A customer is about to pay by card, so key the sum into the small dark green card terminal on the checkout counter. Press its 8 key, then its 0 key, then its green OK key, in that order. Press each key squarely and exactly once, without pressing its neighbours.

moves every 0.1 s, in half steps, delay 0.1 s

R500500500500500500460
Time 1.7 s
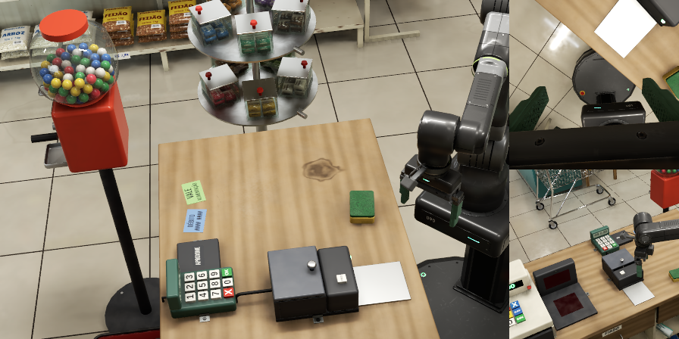C542 R570821555500600500423500564110e618739631

R484502502500504500460
R456506505500508500460
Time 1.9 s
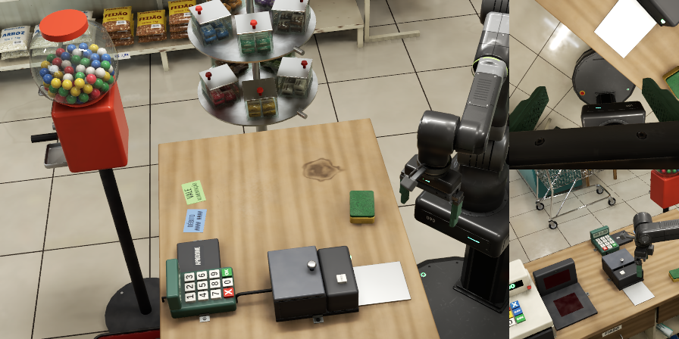C542 R570821555500600500423500564110e618739631

R426510507500512500500
R404514508500516500460
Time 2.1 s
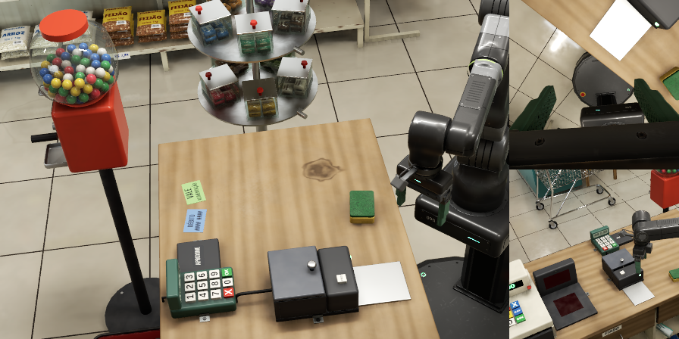C542 R564821556500600500426500567080e617739629

R394518510500518500460
R392518510500518502460
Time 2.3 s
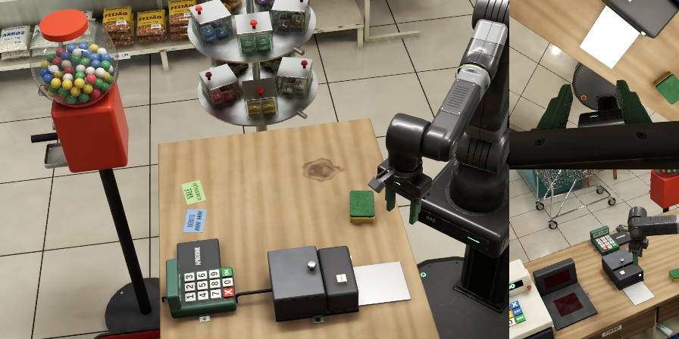C542 R550824557501600500432501573030e611740621

R392518510500520502470
R393520512500520502500
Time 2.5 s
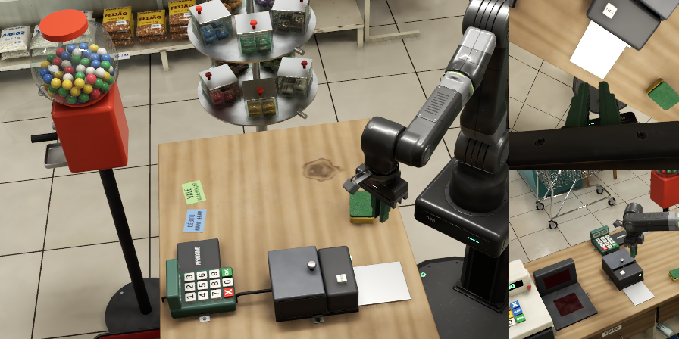C542 R538826558501600500437500578000e605742616

R393520512500520502500
R394520510500518502500
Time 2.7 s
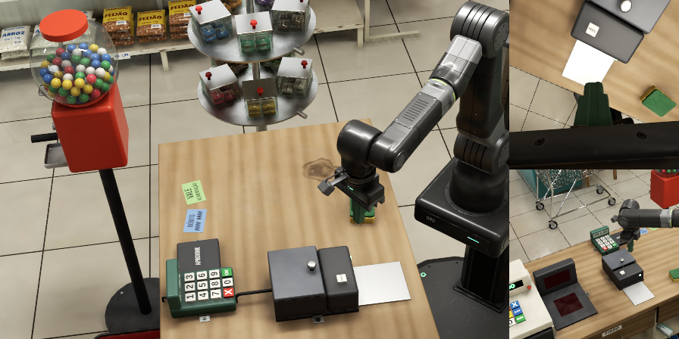C542 R529828559500600500441500581000e602743614

R394522510500518502500
R394524510500520500500
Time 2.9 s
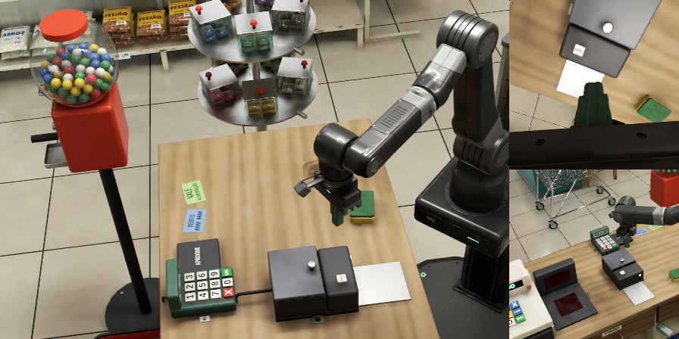C542 R518830560500600500447500585000e594745609

R394524510500520500500
R394526510500520502500
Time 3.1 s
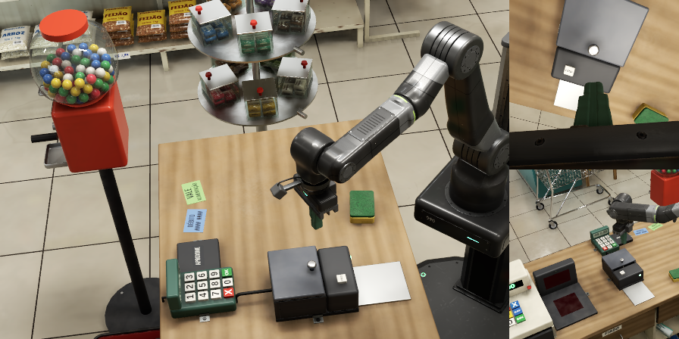C542 R506833560501600500454500589000e586749605

R397528512500518502500
R399530511500518502500
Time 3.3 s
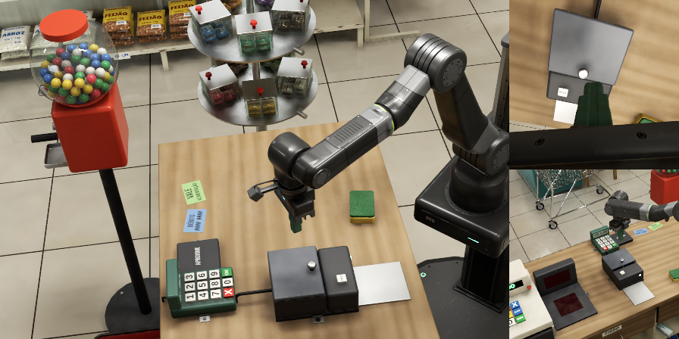C542 R494836561501600500460500592000e577754602

R398532509498520502500
R398534509498520502500
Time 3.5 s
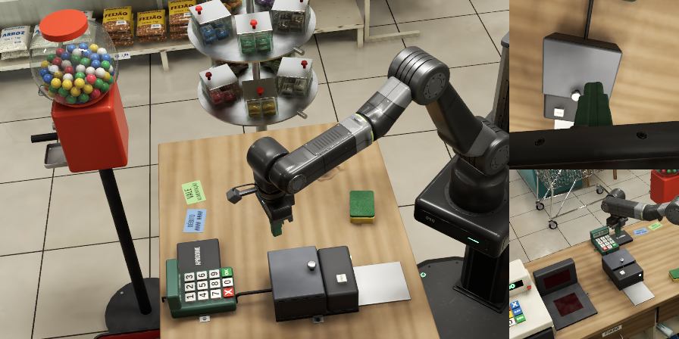C542 R483839562501600500467500594000e568760599

R401538511500518502500
R402542511500518502500
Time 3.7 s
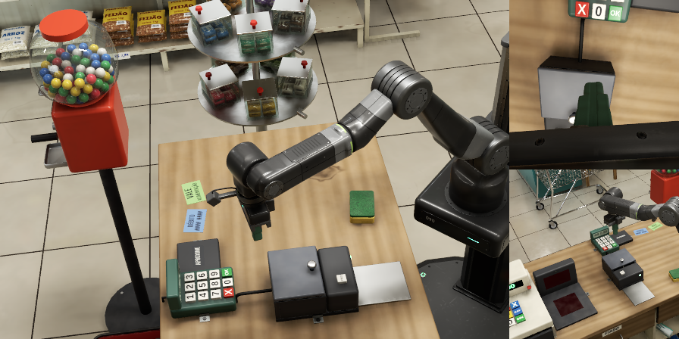C542 R472843563500600500474500597000e559767597

R408544508500518502500
R416544507500518502500
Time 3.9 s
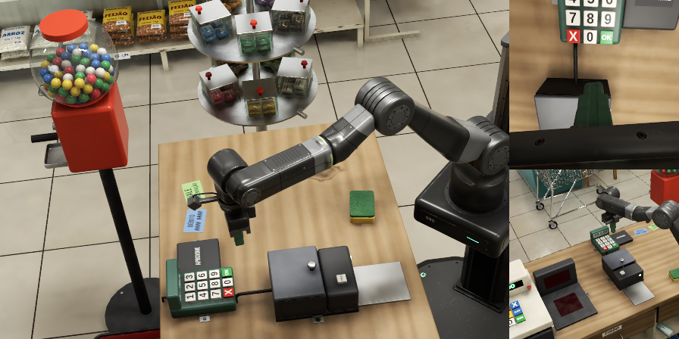C542 R461848564500600500481500598000e550776595

R434540506500514500500
R456532505498510500500
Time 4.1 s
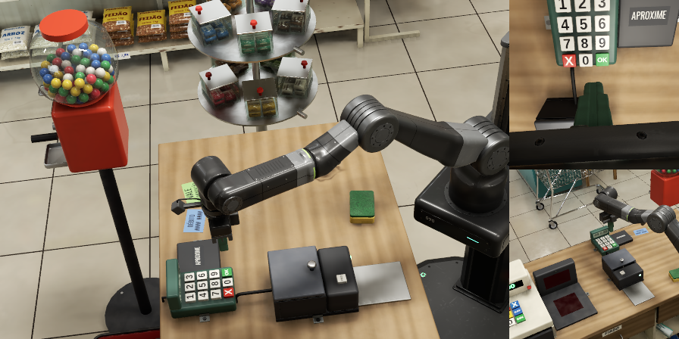C542 R452853565501600501487500599000e542786593

R476518504498506502500
hold
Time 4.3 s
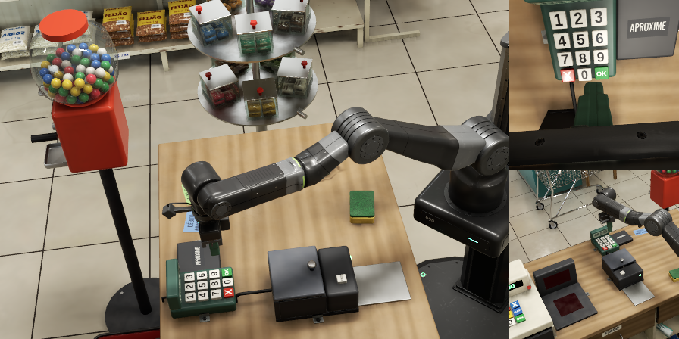C542 R448856565501600500490500600000e537793593

R502500500
hold
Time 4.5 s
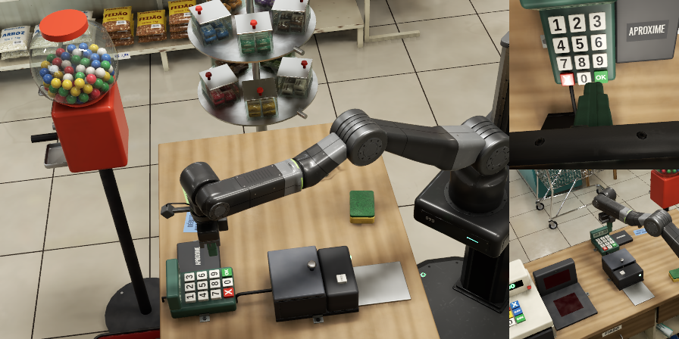C542 R447857566500600500491500600000e536795593

hold
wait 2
R506496501
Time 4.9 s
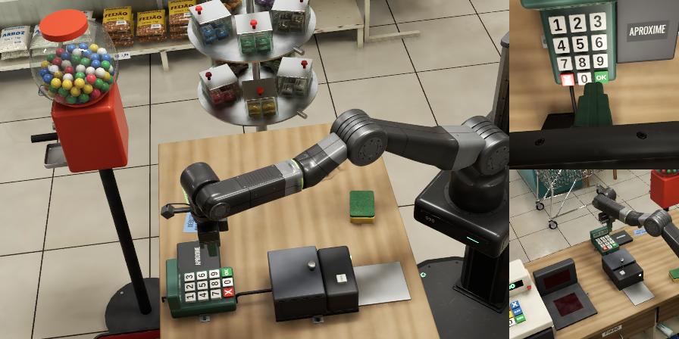C542 R447857565500600500490500600000e536795593

hold
R504496499
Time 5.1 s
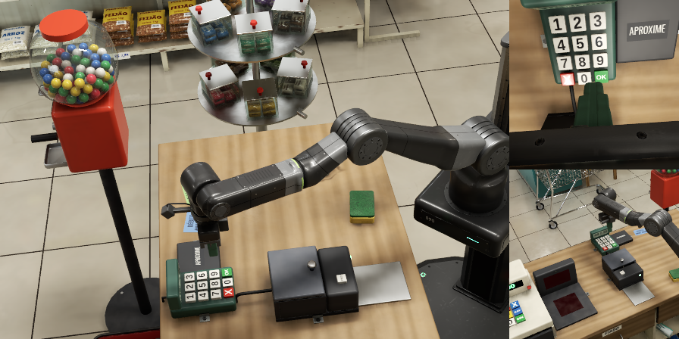C542 R447856565500600500490500600000e536794593

hold
hold
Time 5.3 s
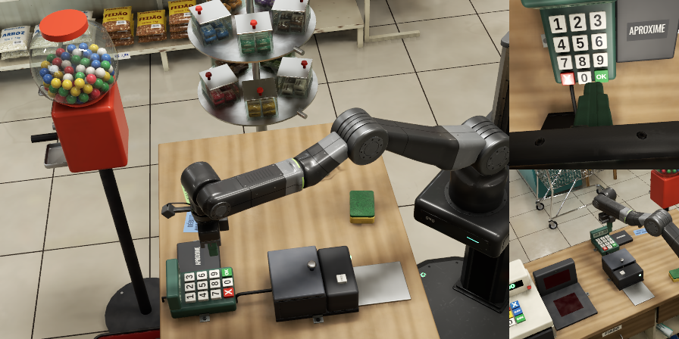C542 R447856565500600500490500600000e536795593

R500524490
R497548478
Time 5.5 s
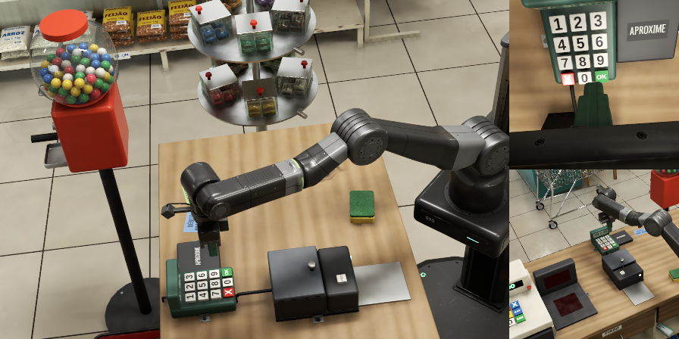C542 R447857565500600500490500600000e536795593

R494562477
R497558482500502500500
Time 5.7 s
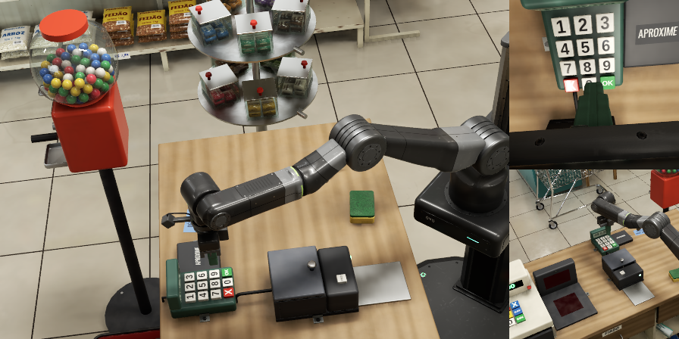C542 R446864562500600500490500600000e535798591

R500558490
R501556494
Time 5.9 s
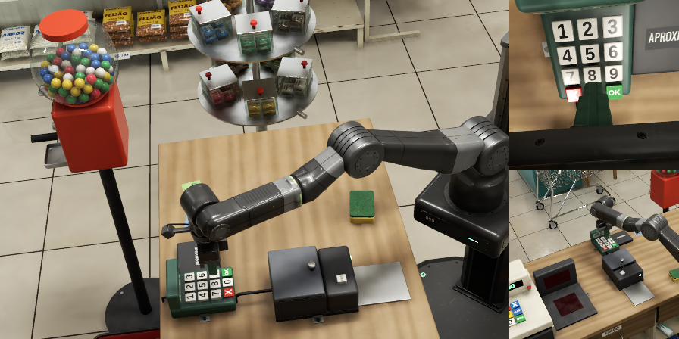C542 R446870561500600500491500600000e534801590

R502546498
R504536499
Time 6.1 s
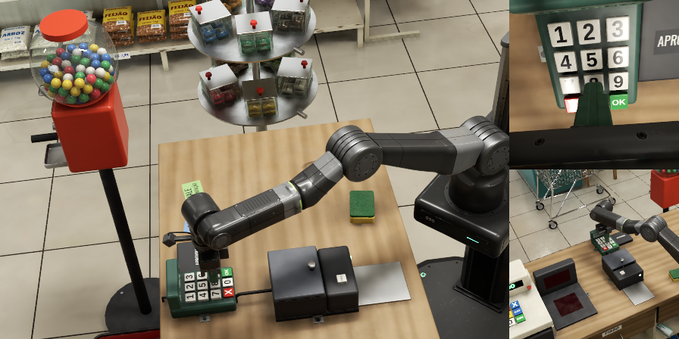C542 R446876560500600500491500600000e533804589

R504520499
R502504500
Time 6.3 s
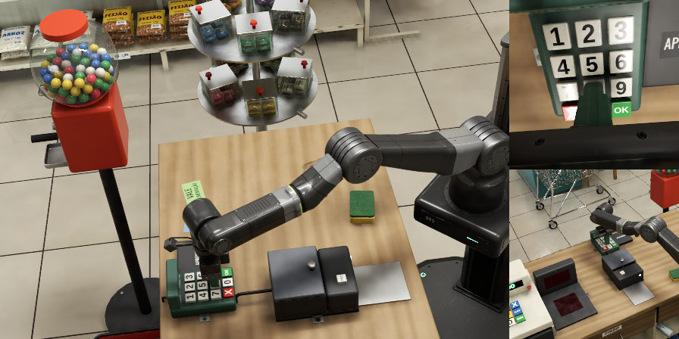C542 R446880560500600500491500600000e533805589

R502488500
R506474499
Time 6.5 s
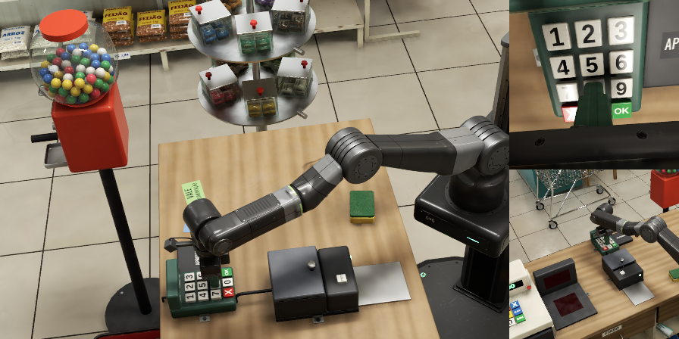C542 R446880560500600500491500600000e533805588

R520468501
R537474505
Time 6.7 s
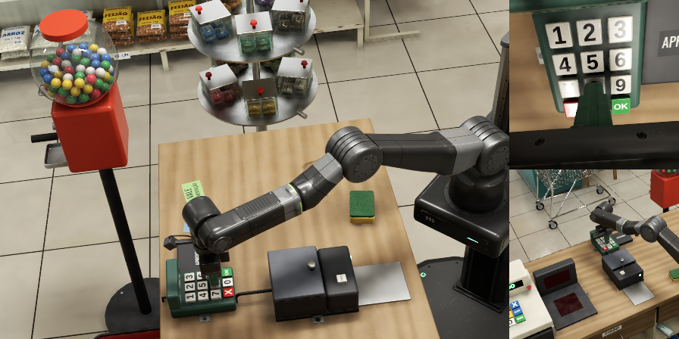C542 R446877560500600500491500600000e533804589

R541492504
R533510503
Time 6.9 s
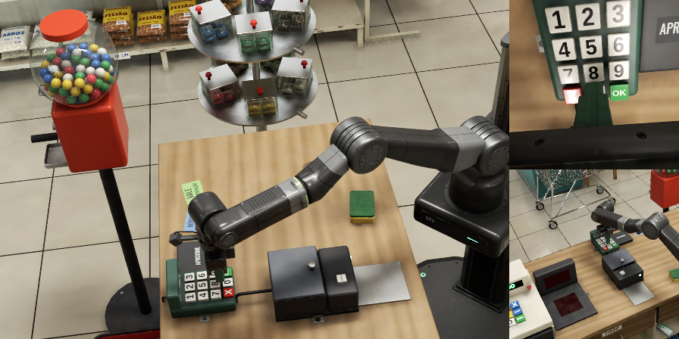C542 R450875561500600500491500600000e536798589

R518524501
R508528501
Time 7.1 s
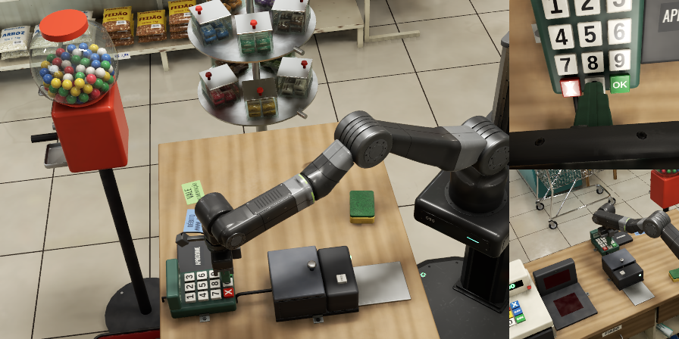C542 R453877561500600500491500600000e538794590

R502520500
R502504502
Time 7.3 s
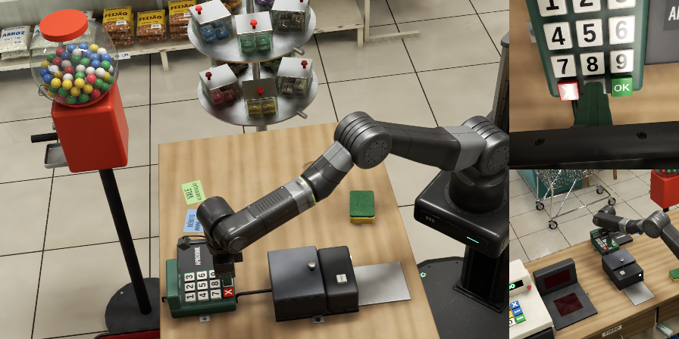C542 R453880561500600500491500600000e538794589

R502488502
R503474504
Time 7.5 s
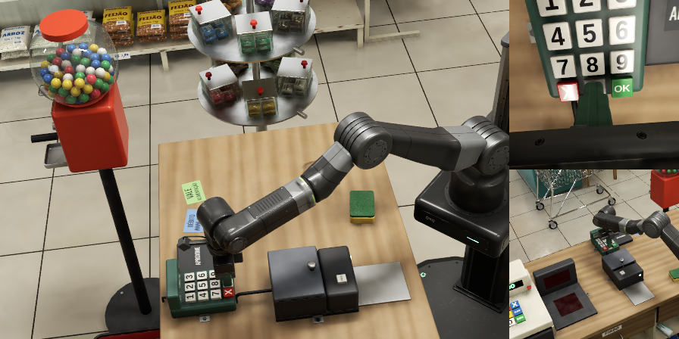C542 R453880561500600500491500600000e538795589

R501468518
R499476535
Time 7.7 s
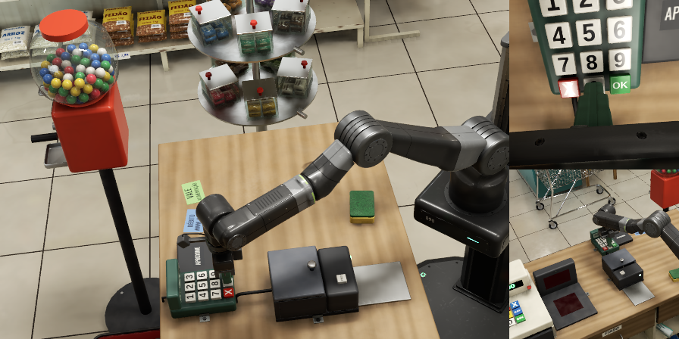C542 R453877561500600500491500600000e538794590

R500494538
R500510528
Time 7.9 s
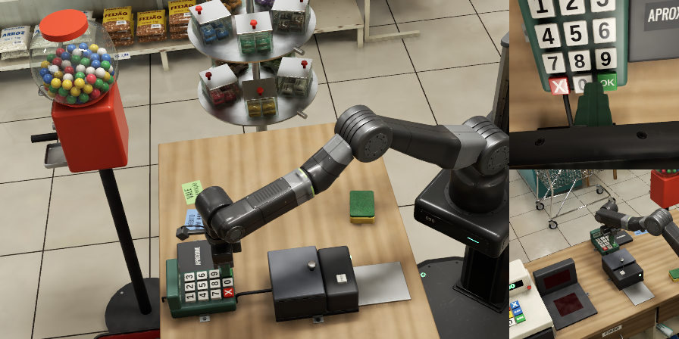C542 R453875566500600500491500600000e538792592

R502522516
R503528506
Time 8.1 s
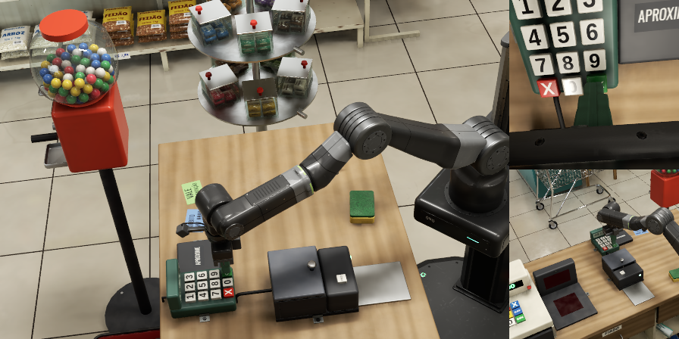C542 R453877568500600500491500600000e538791593

R502518502
hold
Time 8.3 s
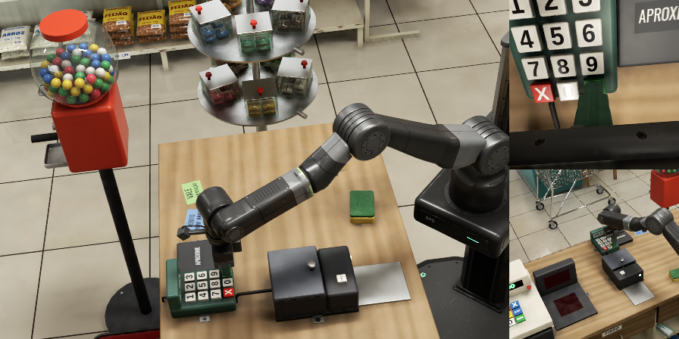C542 R453880569500600500491500600000e538792593

hold
R502478500
R504452499500500500540
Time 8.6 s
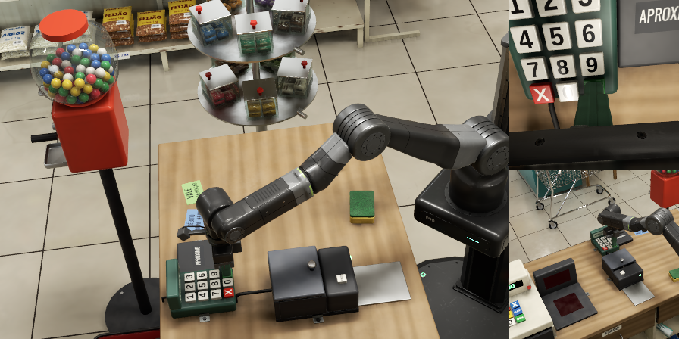C542 R453880569500600500491500600000e537792593

R506428501500500502540
R509414503500500502540
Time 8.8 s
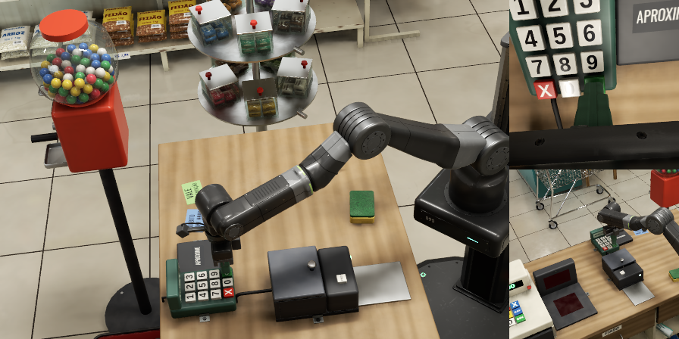C542 R453875569500600500491500600000e538790594

R511406504500500500540
R513408506500500498540
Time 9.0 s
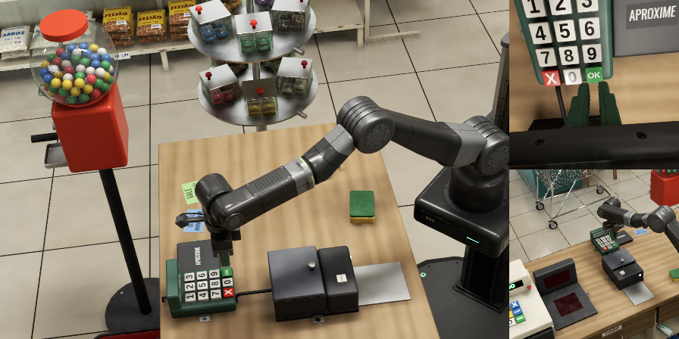C542 R453866569500600500491500600021e540787595

R515416506500500500540
R513430506500500500540
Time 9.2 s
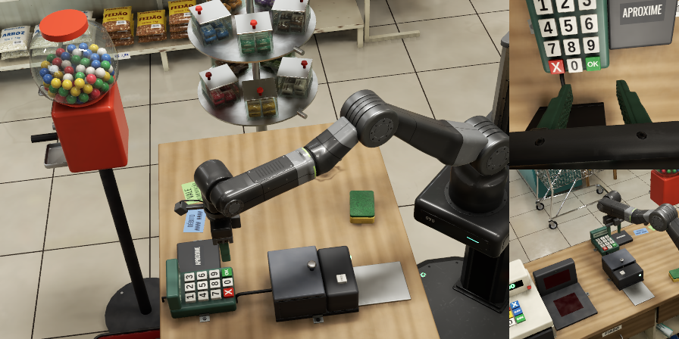C542 R454856569500600500491500600061e542784596

R510458502500500500529
R504486501
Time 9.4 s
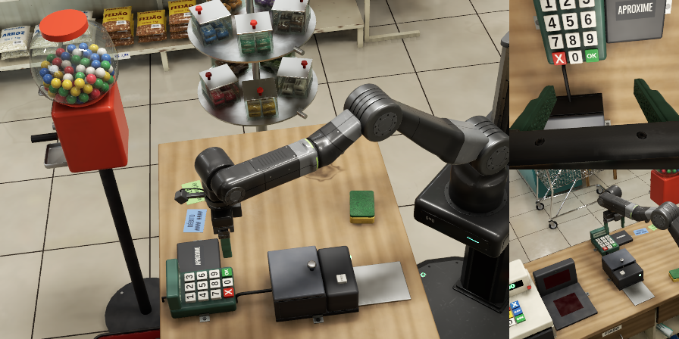C542 R456847570500600500491500600109e545780597

hold
hold
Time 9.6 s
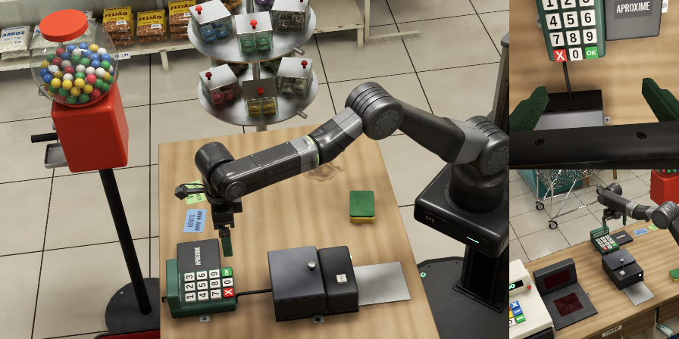C542 R456847570500600500491500600110e545780597

hold
hold
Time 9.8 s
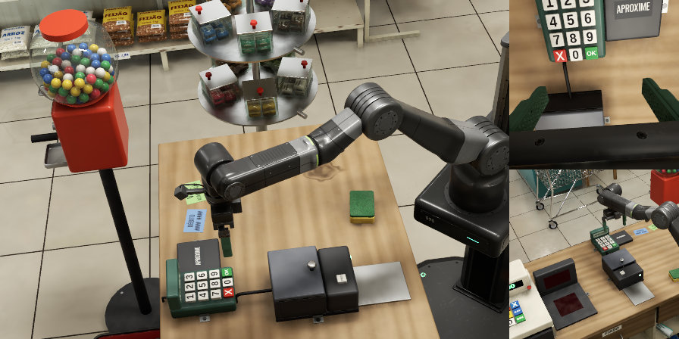C542 R456847570500600500491500600110e544780597

hold
hold
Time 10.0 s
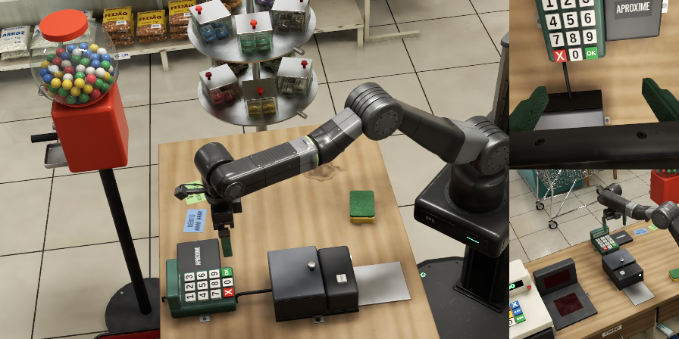C542 R456847570500600500491500600110e544780597

hold
hold
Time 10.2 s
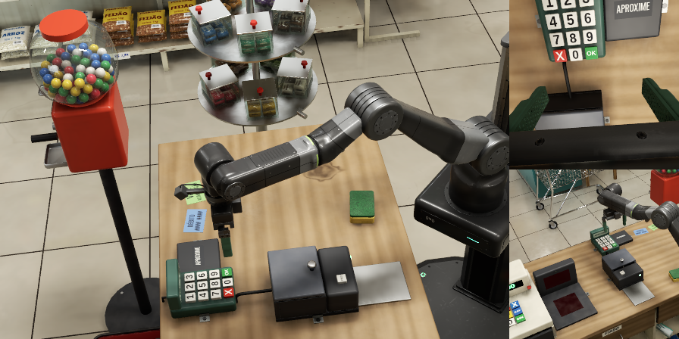C542 R456847570500600500491500600110e544780597

hold
hold
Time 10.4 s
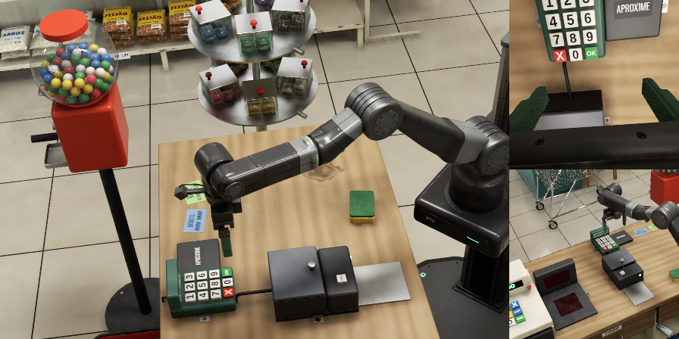C542 R456847570500600500491500600110e544780597

done
